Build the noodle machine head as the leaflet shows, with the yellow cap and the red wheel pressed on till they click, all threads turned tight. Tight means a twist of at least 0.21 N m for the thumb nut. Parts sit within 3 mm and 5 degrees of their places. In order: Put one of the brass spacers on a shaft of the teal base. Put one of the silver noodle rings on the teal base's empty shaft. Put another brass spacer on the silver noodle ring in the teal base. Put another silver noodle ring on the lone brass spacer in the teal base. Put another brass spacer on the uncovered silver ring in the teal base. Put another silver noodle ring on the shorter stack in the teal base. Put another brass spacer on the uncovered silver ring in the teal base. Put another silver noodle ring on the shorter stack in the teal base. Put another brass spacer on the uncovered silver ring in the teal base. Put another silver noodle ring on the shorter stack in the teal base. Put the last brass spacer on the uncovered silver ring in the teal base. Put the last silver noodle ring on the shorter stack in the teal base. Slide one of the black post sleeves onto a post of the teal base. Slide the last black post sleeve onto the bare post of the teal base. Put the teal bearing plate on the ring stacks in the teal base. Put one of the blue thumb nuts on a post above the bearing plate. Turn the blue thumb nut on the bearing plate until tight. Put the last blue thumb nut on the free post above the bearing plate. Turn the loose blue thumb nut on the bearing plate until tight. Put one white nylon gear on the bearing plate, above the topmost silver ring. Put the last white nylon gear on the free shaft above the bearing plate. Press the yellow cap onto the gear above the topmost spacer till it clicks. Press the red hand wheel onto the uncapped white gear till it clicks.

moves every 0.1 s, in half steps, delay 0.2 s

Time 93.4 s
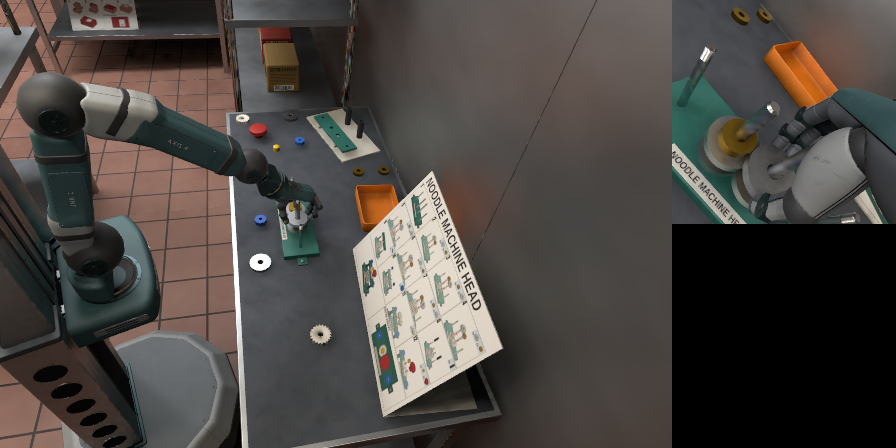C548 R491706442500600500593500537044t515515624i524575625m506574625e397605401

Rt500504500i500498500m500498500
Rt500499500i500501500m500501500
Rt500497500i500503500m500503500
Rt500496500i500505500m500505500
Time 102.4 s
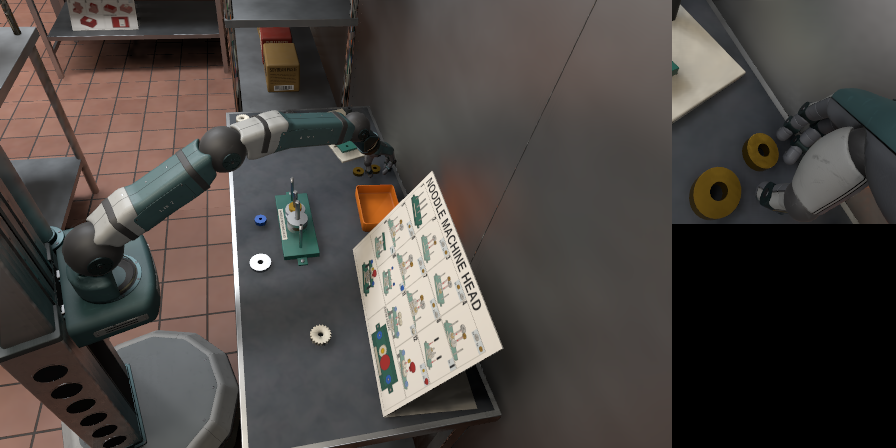C548 R547718504500600500584500554043t516524624i524591625m506572625e451652438

Ri500488500
Ri500489500m500501500
Rt500503500i500501500m500498500
Rt500508499i500502500m500496499
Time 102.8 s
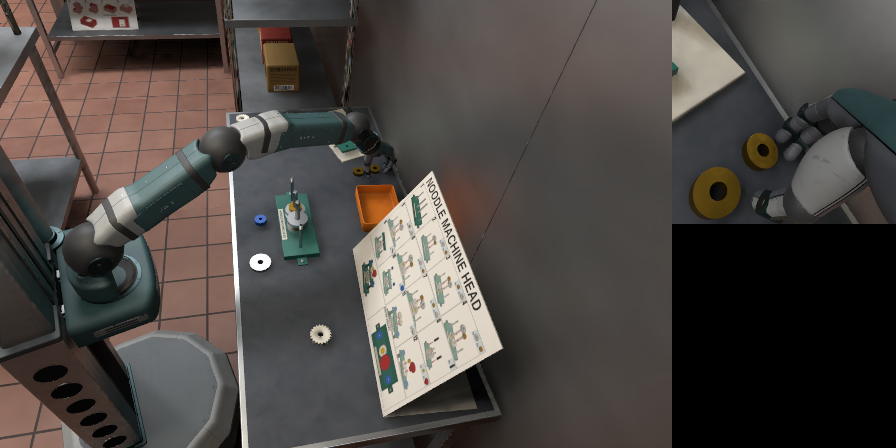C548 R547718504500600500584500554047t515519624i524585625m507576625e451652438

Rt501513498i499499500m500494499
Rt500509498m500496499
R500500506t499492501i500493500m500504501
R499500514500498500500
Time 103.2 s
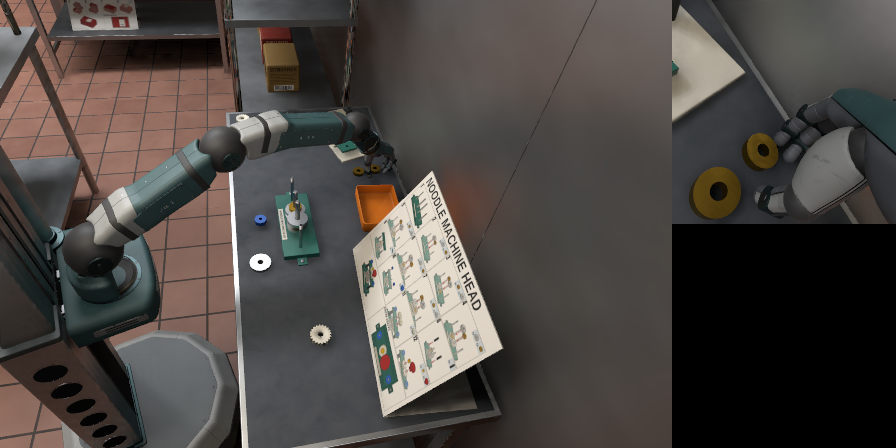C548 R547718505500600500584500554036t516526624i524582625m507572624e451652438

R500500521500496500500i501495500
R500500521
R500500516500498500500i500499500
Ri500501500
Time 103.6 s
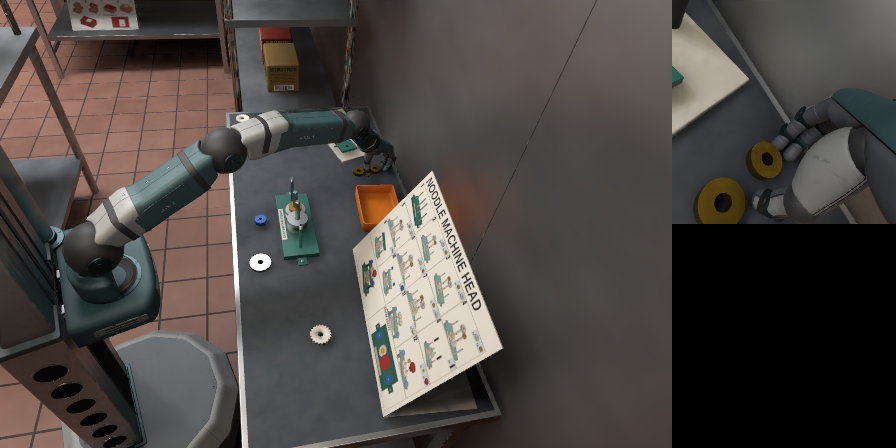C548 R547717507500600500583500555041t515519625i524575626m507576625e451654440

R500500503i500502500
hold
Rt501512500i500489500m500488500
hold
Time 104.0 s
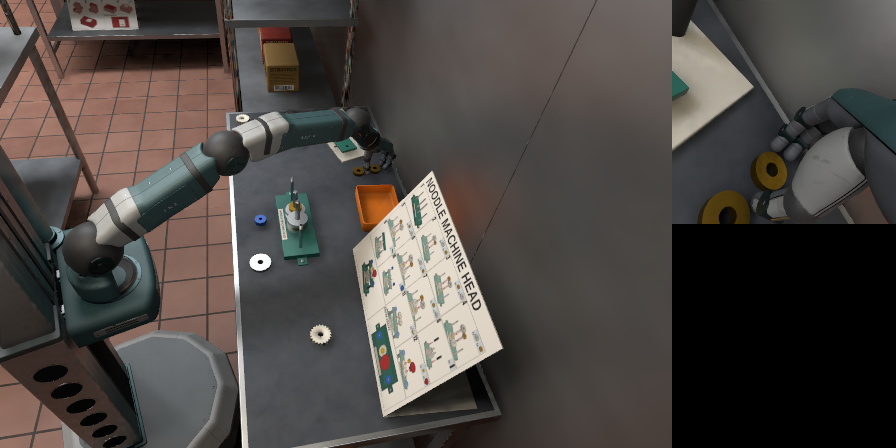C548 R547717509500600500583500556042t515518625i524575625m507576625e452657441

Rt500504499i499498499m500499499
Rt501509498i499496499m500499499
Rt501515496i499493498m499496498
Rt501516496i499491498m499493498
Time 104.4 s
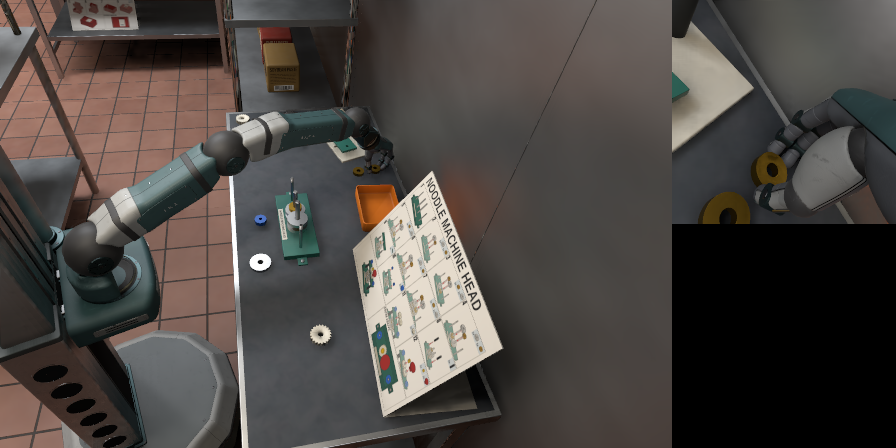C548 R547717510500600500583500556029t515524625i524568626m507568625e452657441

Ri499490497m500493498
hold
hold
R500470500t501510498i499493499m500497499
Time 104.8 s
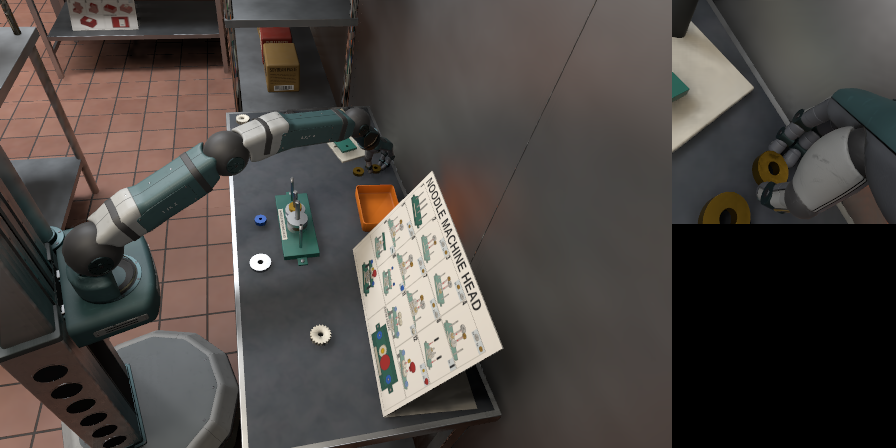C548 R547718510500600500583500556026t515527624i524569625m506567625e452657441

R499442496
R487428482t502511498m499496499
R471430467500502500500t502511497
R453442445500504500500t502513497i499492498
